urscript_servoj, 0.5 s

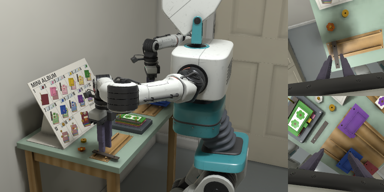R joints 89 59 -84 133 92 -94 49, 330 -217 67, 1 0 -100, 42 -91 0, 90. L joints 115 67 -120 128 -87 79 -133, 351 282 39, 0 0 -100, -19 -98 0, 30. Torso joints 295. Base. Camera -188 1409 728, 30 -88 -36, -95 -32 0
servoj([1.5479, 1.0374, -1.4715, 2.3223, 1.6093, -1.6352, 0.8555]) # right
rq_move(75) # right
servoj([2.0047, 1.1769, -2.0977, 2.2355, -1.5191, 1.3738, -2.3196]) # left
rq_move(195) # left
set_torso([0.295])
set_base([0.000, 0.000, 0.0000])

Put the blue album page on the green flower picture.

servoj([1.5200, 1.2768, -1.4570, 2.3482, 1.6009, -1.6323, 0.9979]) # right
servoj([2.0049, 1.1759, -2.0977, 2.2360, -1.5196, 1.3745, -2.3182]) # left
set_base([0.000, 0.000, -0.0001])
